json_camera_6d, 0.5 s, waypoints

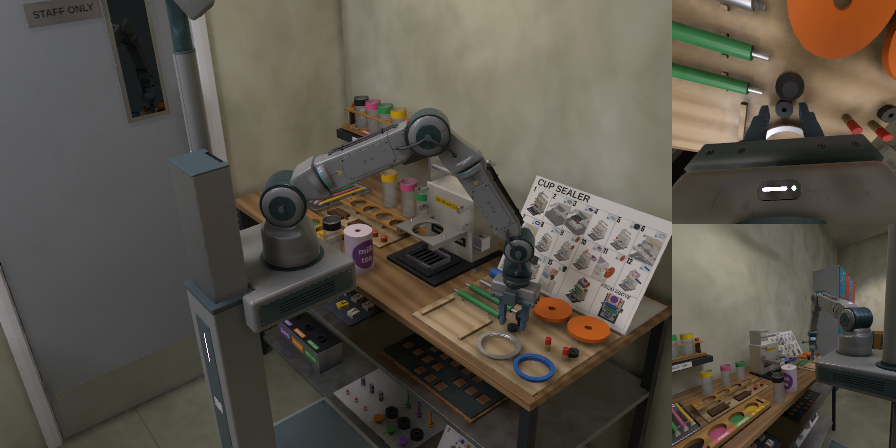R 451 250 1618, 6 89 45, 82 22 -53, 42. Base. Camera 1785, -7 -89 -46
{"arm": {"position": [0.451, 0.250, 1.618], "rotation": [0.571, -0.399, 0.717, 0.819, 0.216, -0.532], "gripper": 0.042}, "base": [0.000, 0.000, 0.000]}

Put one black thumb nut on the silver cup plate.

{"arm": {"position": [0.451, 0.257, 1.620], "rotation": [0.572, -0.399, 0.717, 0.818, 0.215, -0.533], "gripper": 0.014}, "base": [0.000, 0.000, 0.000]}
